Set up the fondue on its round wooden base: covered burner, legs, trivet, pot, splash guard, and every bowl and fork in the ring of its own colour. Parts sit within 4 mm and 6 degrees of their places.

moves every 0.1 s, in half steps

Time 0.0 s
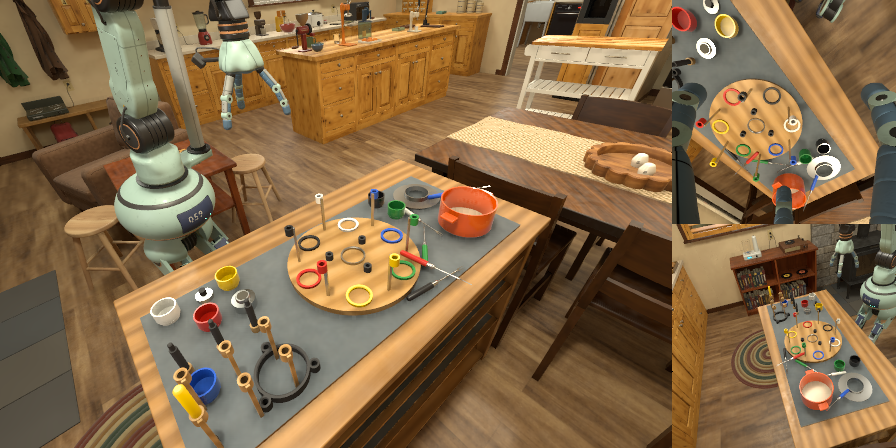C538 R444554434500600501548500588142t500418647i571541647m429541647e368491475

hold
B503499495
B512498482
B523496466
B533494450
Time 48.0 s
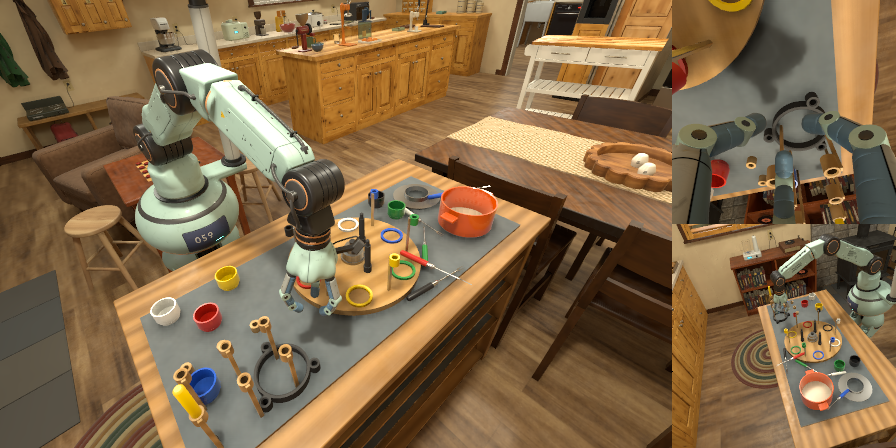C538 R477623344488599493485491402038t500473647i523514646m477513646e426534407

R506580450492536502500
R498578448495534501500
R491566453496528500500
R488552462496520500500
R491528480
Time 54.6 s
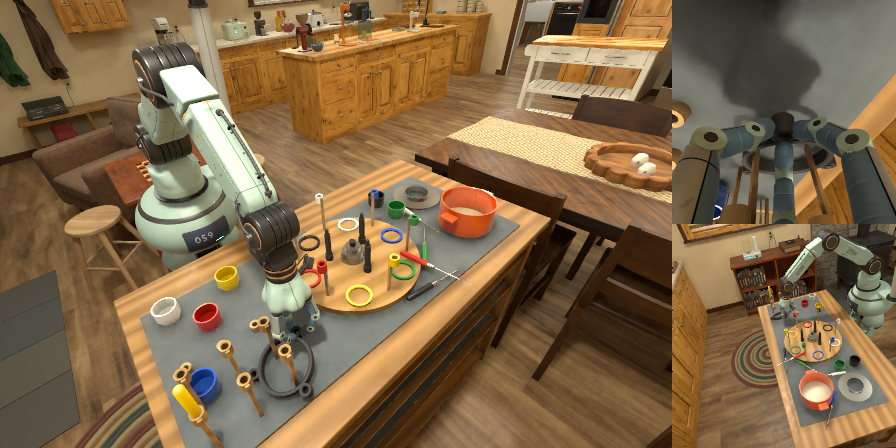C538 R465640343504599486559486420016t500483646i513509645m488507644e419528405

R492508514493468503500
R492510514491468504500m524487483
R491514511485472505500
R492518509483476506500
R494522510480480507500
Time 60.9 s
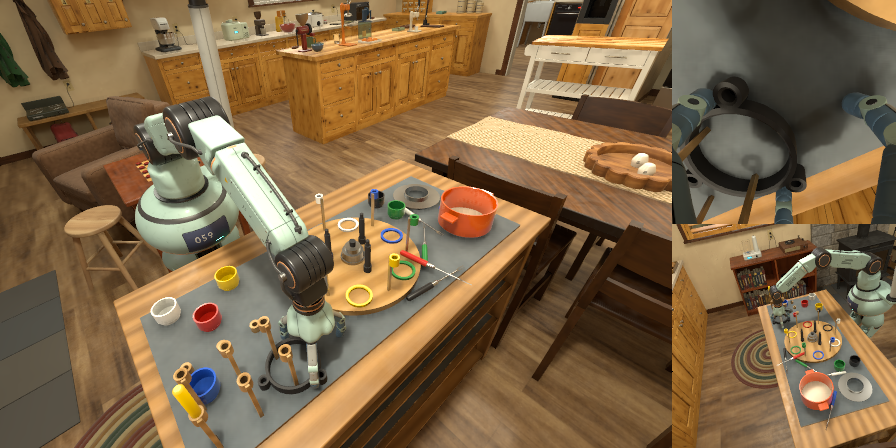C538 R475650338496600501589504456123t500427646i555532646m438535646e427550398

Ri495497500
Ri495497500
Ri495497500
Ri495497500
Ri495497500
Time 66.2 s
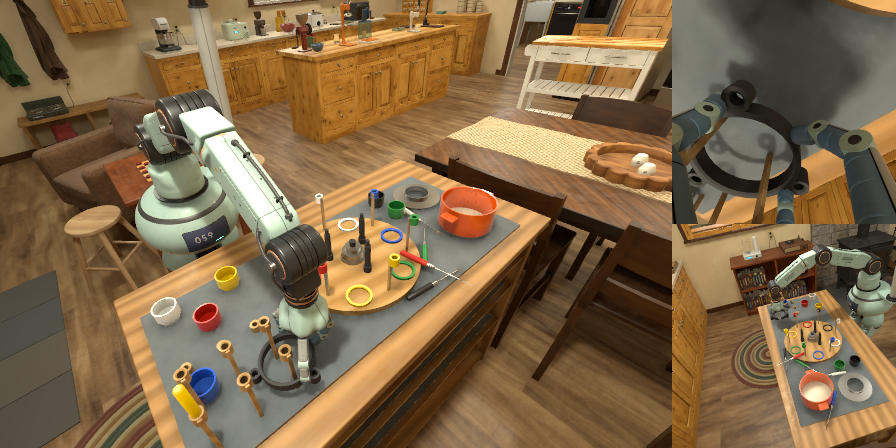C538 R472642336495600502586506449084t500437647i510510642m438538646e425547398

R497470498
R498468496496504502500t499518500i494500497
R496468495494506499500
R497472498490506494500
R497474498486504492500
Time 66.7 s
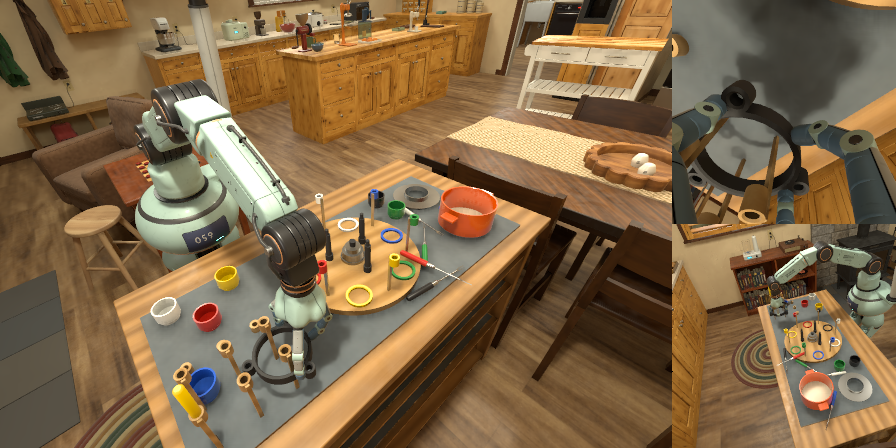C538 R471634335495600498584503445084t500438647i510510642m438538646e423541399

R497476498485504491500
R496480500487504490500
R496484502489502491500t499517500i495500499m523479502
R497486501490502494500
R499490502493500496500
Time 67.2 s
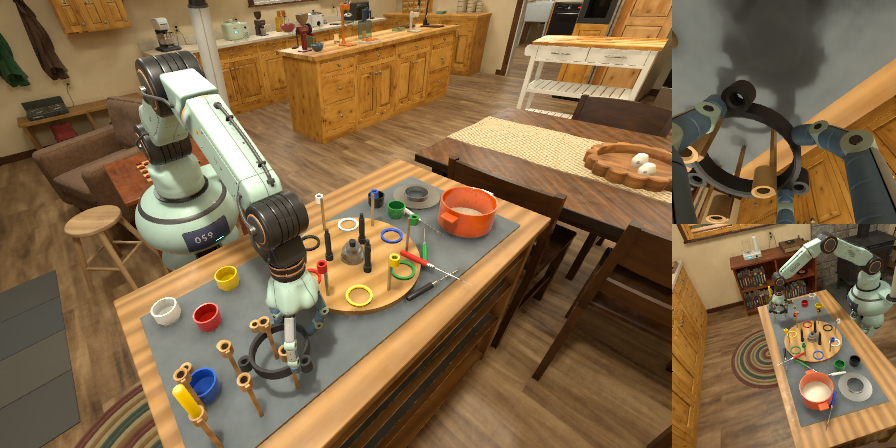C538 R471630335504599487582489443084t500438647i510511642m438538646e419530404

hold
hold
R498496499496502500500
R497492501493502496500
R495490504491500495500
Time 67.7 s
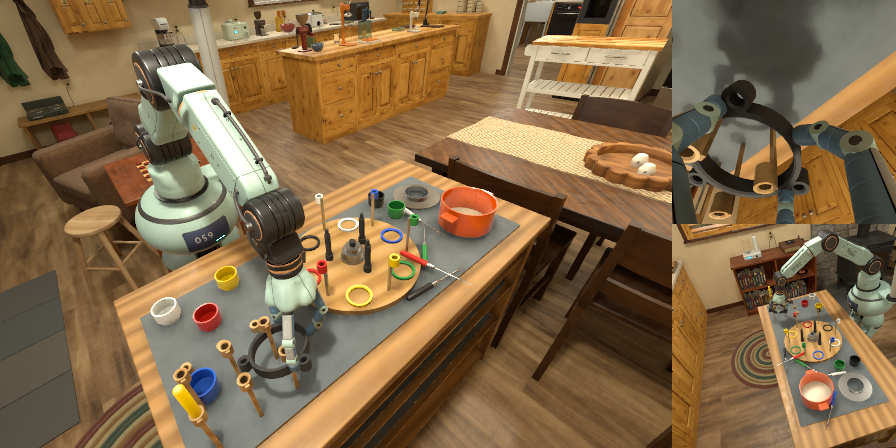C538 R471629335506598483581485443084t500438647i510511642m438538646e418528405

R495488504490500494500
R498490503488500493500
R498490503488500493500
R497492505490500494500
R497490505490500494500
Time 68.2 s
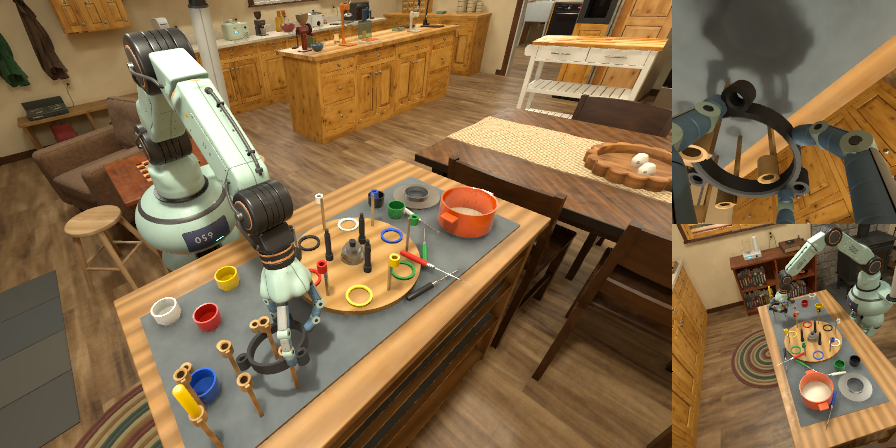C538 R470628335513596474580474445084t500438647i510511643m438538646e416521409

R497490505489500491500t499517500i495500498
R496490507489500491500
R496492507491500492500
R496492507490500494500
R493494508489500496500
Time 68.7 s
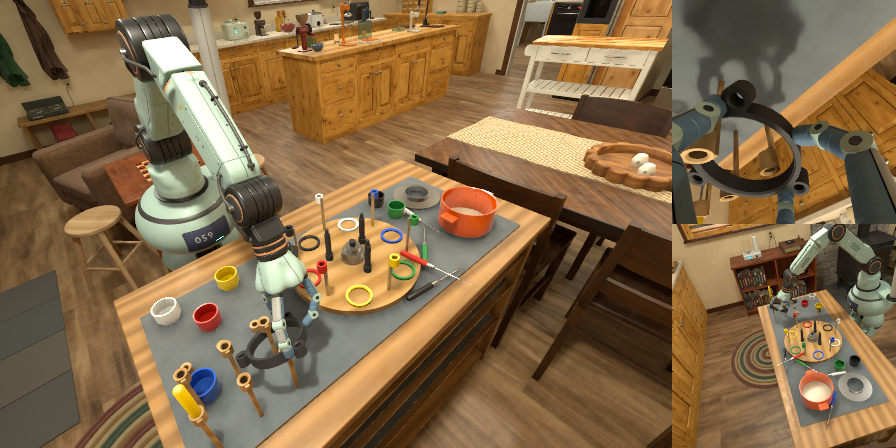C538 R469626336521591465577463448084t500438647i510511642m438538646e413516412

R497496510489498496500
R498498511490498497500
R499498509492500498500
R499496506496500500500
hold
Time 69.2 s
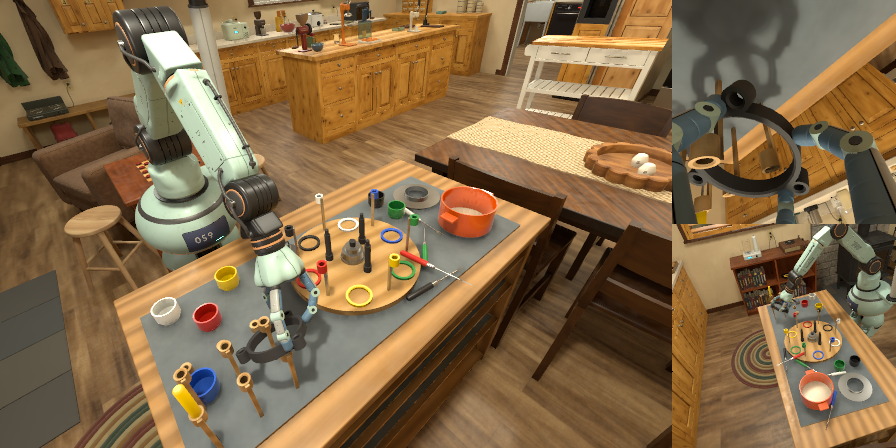C538 R469626338524588458576456452084t500437647i510511642m438538646e412514414

hold
R498498499
hold
hold
R498498503497500505500
R499502506495498509500
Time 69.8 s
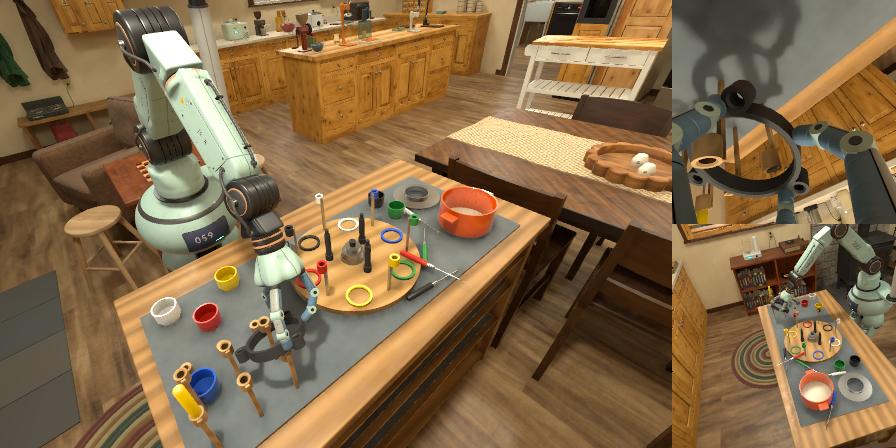C538 R469626339522588458577458452084t500437647i510511642m438538646e412514415

R498502511495498509500
R499500513496498511500
R500494512498498515500t499517500i494500498m523480502
R498490511501498514500t499517500
R498488508502498513500t499517500
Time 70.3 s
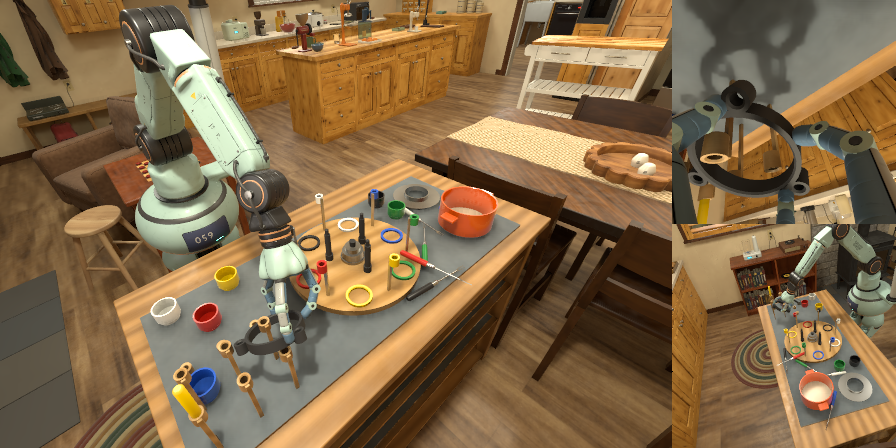C538 R468626341514589457582465455084t500438647i510512643m438538646e414514416

R497484505504498512500t499517500
R495484504506500510500t499517500i494499497
R496482502506498510500t499517500
R496482502508498510500t499517500
R496478502509498508500t499517500
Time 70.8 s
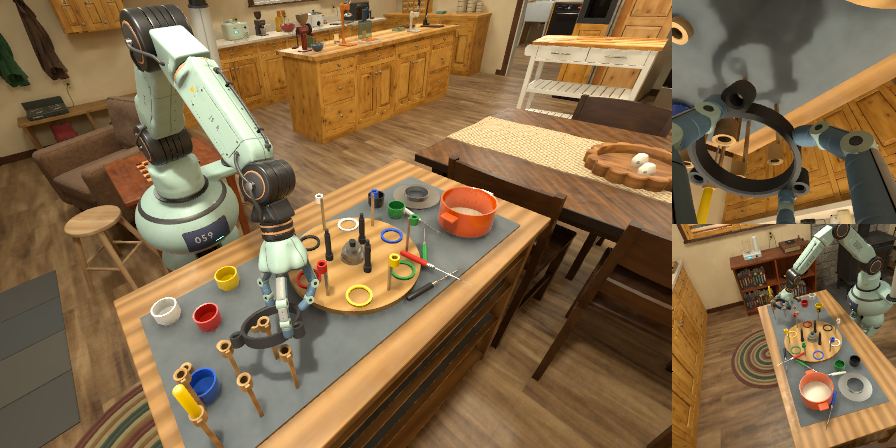C538 R467622343507593464585476454084t500438647i510512642m438539646e414514417

R495472501513498510500t499517500
R495464501517498510500t499517500
R497466501516500508500t499517500
R505470508513504505500t499517500
R522474529511512504500t499517500
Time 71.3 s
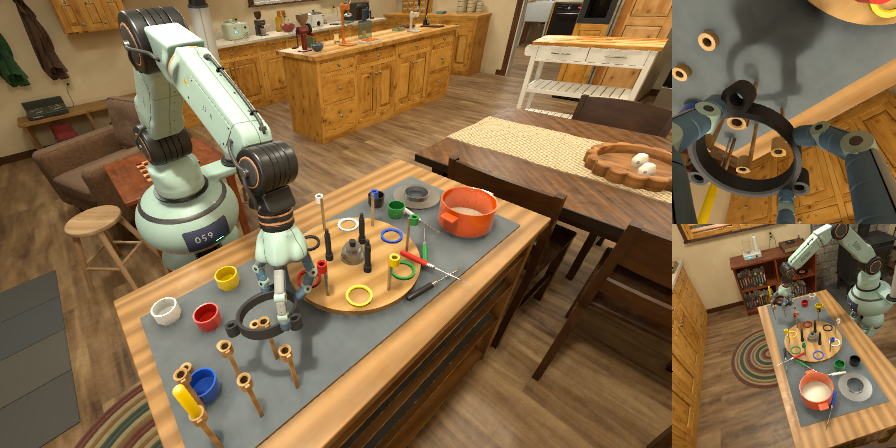C538 R467614345501597478586488450084t500438647i510512642m438539646e414514416

R543476553511518504500t499517500
R555480572510520503500t499517500
R558484583508518502500t499517500
R554488586506514501500t499516500
R549494585505510503500t499516500
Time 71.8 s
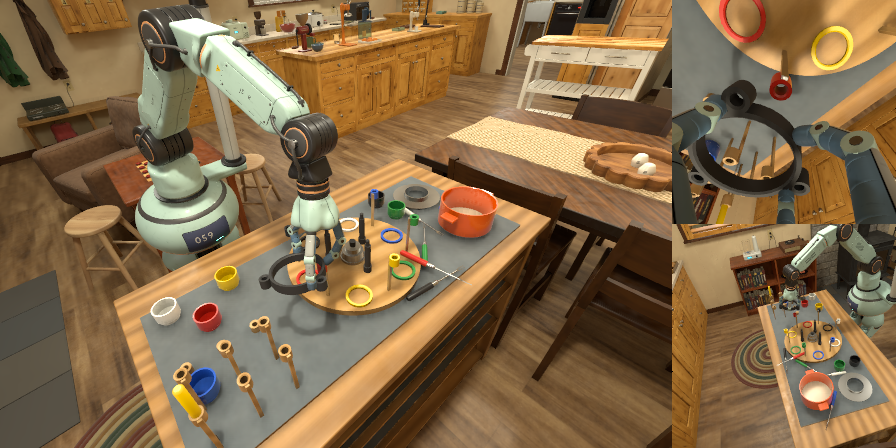C538 R481610365496599486577494436084t500438646i510512642m438539646e420514422

R548498587503506502500t499516500
R549500590503506502500t499517500
R552498589503508502500t499517500
R556498589506510501500t499516500
R560500587508514502500t499516500
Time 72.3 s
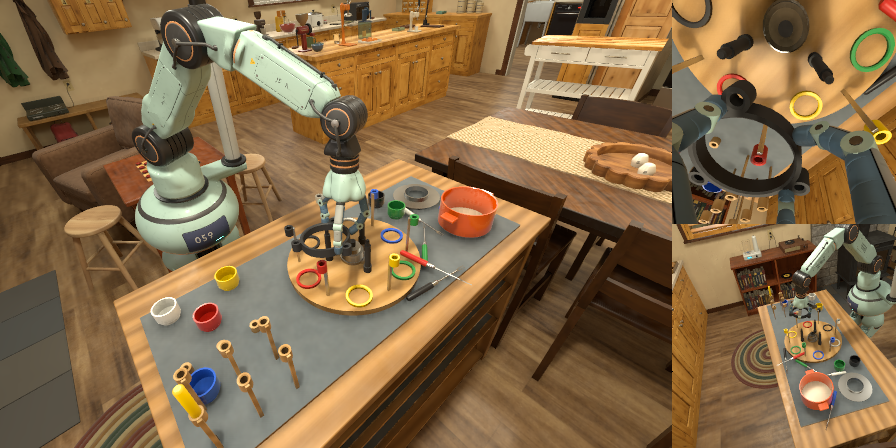C538 R496610389494599491571498430084t500438646i510512642m439539646e427515430

R561504585510518503500t499516500
R561510578510520503500t499516500
R557516569510520503500t499516500
R545524550510516503500t499516500
R528526531506512501500t499516500
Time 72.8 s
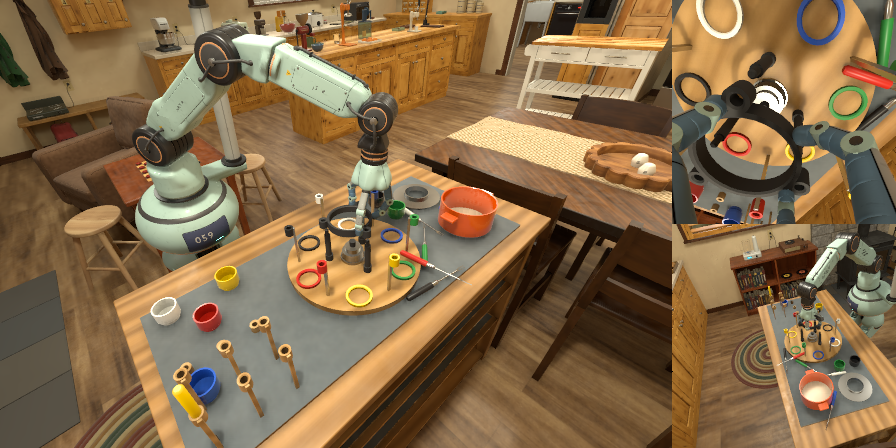C538 R510615407491600500558506419084t500438646i510512642m439539646e438525435

R512518514t499516500
R503504507502502501500t499516500
Rt499516500
Rt499516500
R499498497t499516500
R498502499t499516500
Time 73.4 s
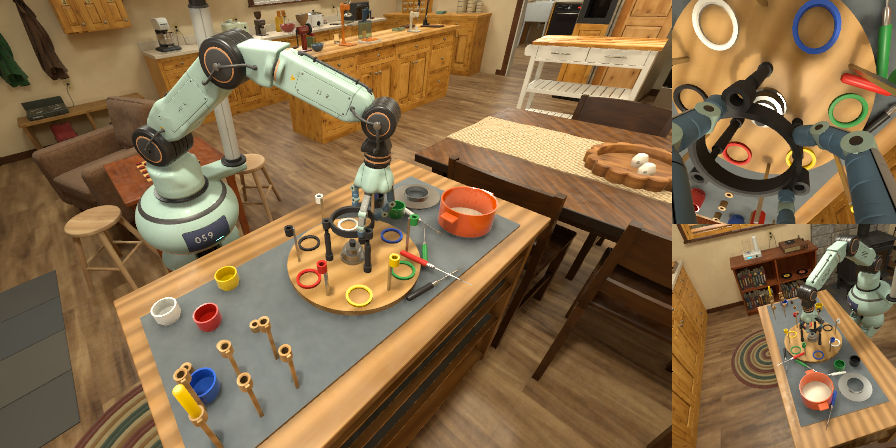C538 R512617408491600502557507418084t500438646i510512642m439539646e440527435

R497508501501500503500t499516500
R497512501t499516500
R498514499t499516500
R498514499t499516500
R500514500t499516500
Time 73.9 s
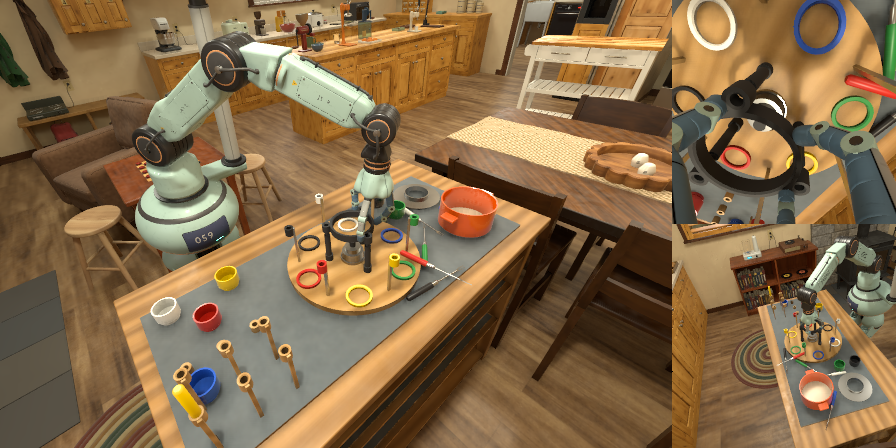C538 R511621408490600502557507418084t500438646i510512642m439539646e441528435

R499514502t499516500
R499512502t499516500m523480502
R500506500t499516500
Rt499516500
Rt499516500m523479502
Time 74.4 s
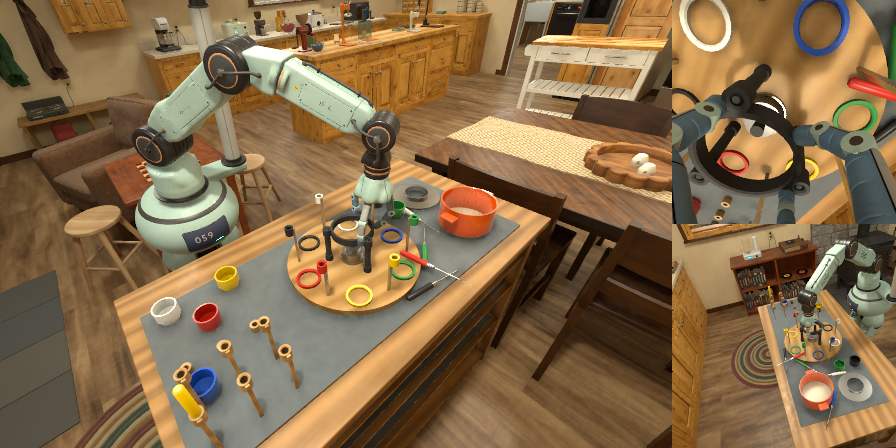C538 R511624408490600502557507418084t500438646i510512642m439539646e441530434

Rt499516500
R498500499500500500500t499512500i496499498m518486502
Rt500504500i498500499m506495501
Rt500499500i501501500m499501500
Rt500497500i503502500m497501500
R500498500t500495500i504503500m496502500
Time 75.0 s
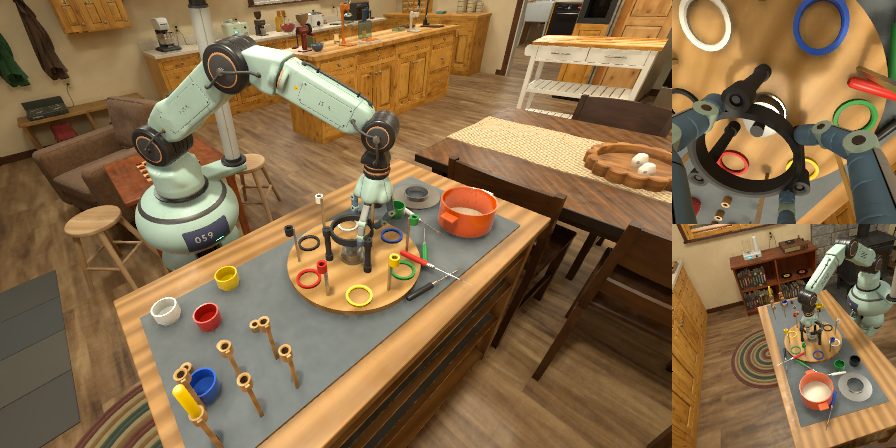C538 R511624408491600502556507418090t500435646i512513642m436541646e441529434

Rt500486499i529514503m491503500
R500500500t500479499i550524505m493501501
Rt500486500i548523504m496499501
Rt500496500i532515500
Ri516508498
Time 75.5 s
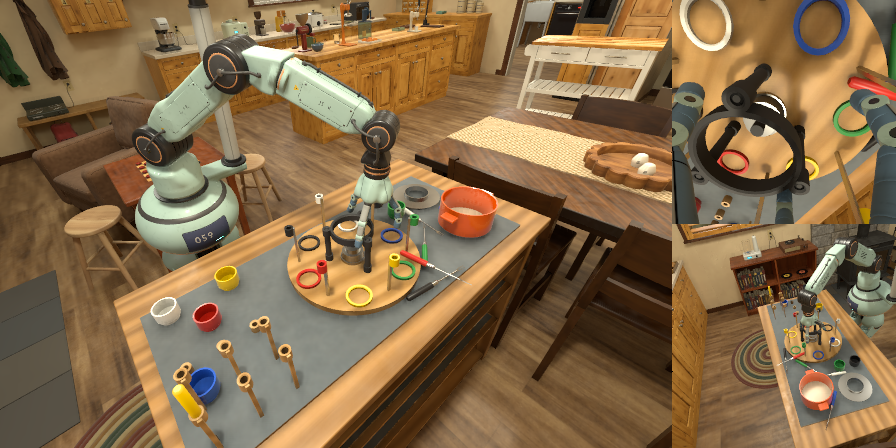C538 R511624408490600502557507418142t500418646i564538648m428542646e441530434

hold
Rt500501500i504502499
hold
Rm501499500
hold
R500498496
R500498493
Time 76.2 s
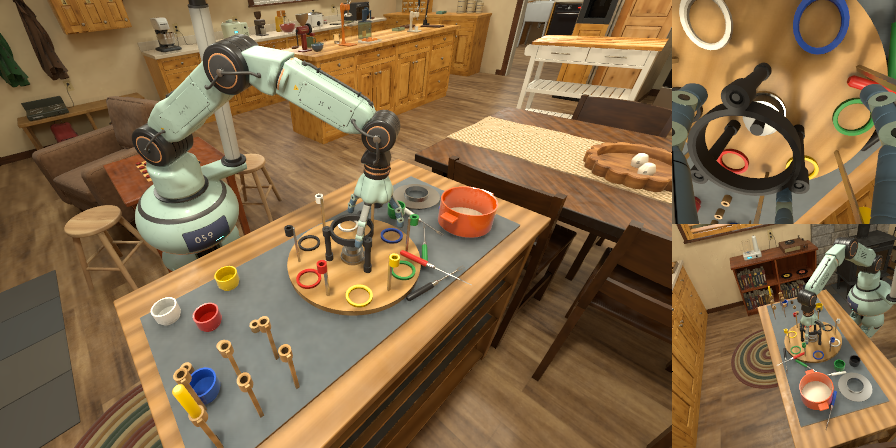C538 R511624408490600502557507418142t500419646i570541647m430541647e441530434

R500496493
R499490495
R499474497
R503458499
R516448489499498495500
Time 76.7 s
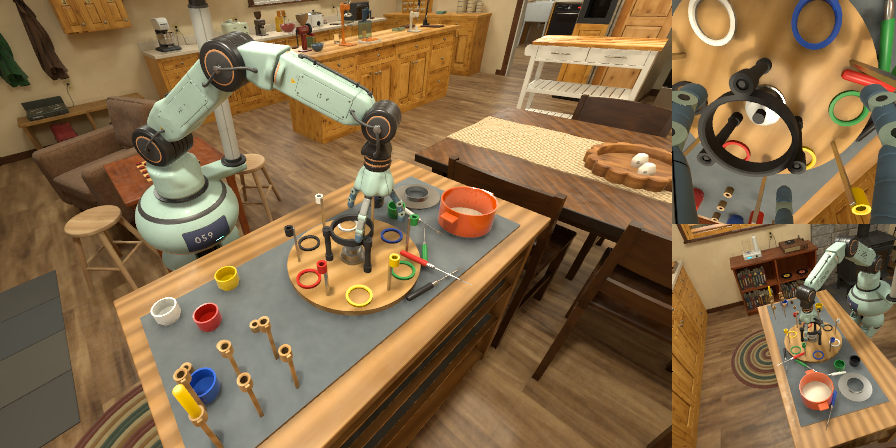C538 R512617407491600502557507418142t500419646i570541647m430541647e440528434

R531450475498496492500
R551462458497496489500
R563480449496496488500
R565490453496494488500
R561496464496494488500
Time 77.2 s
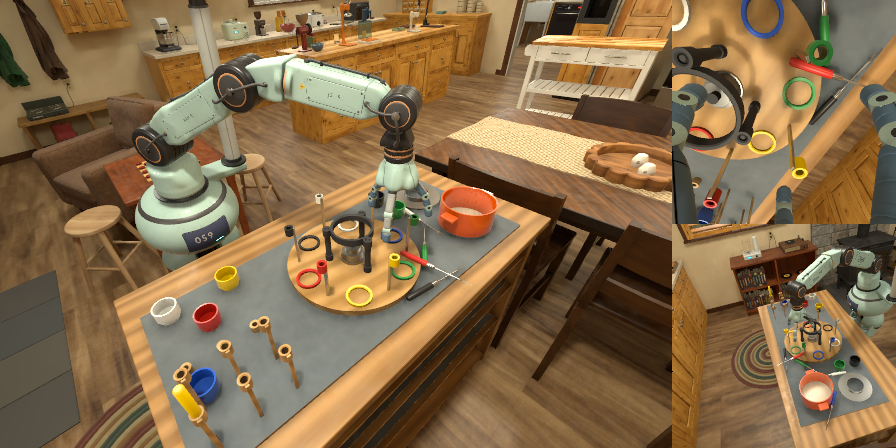C538 R527609395501600499561498421142t500419646i570541647m430541647e445538430

R546500481496496491500
R529502494499498495500
R514500499
hold
hold
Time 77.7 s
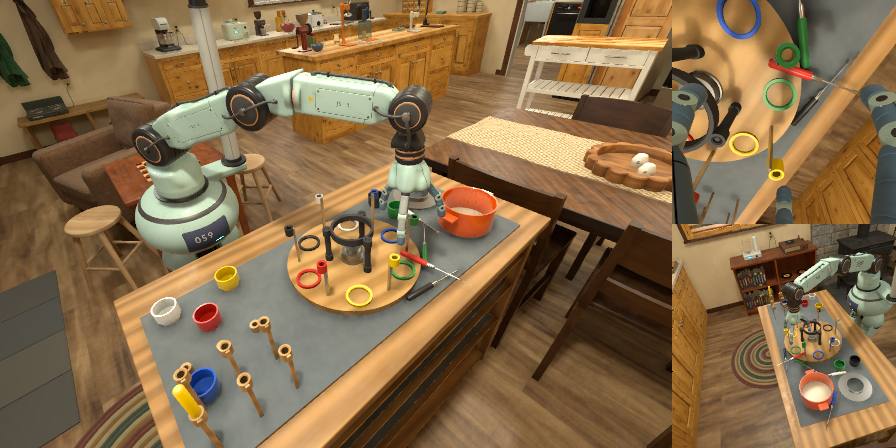C538 R532609394505600498562495422142t500419646i570541647m430541647e449549429

hold
B500501500
B500504500
B500508500
B500512500
B500516500
